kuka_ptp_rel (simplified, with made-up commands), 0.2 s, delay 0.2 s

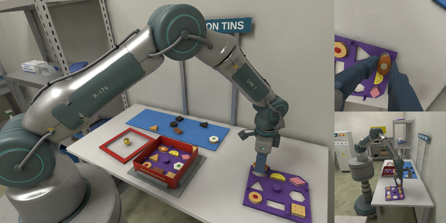R joints 51 57 81 7 39 40, 460 -502 49, 9 0 -100, 99 -11 9, 30. Torso joints 231. Base. Camera -177 -444 611, 80 37 -48, 36 -93 -11

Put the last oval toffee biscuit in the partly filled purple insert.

PTP_REL {A1 0.04, A2 0.24, A3 -0.15, A4 0.02, A5 -0.08, A6 -0.06}
GRIP(25.8)
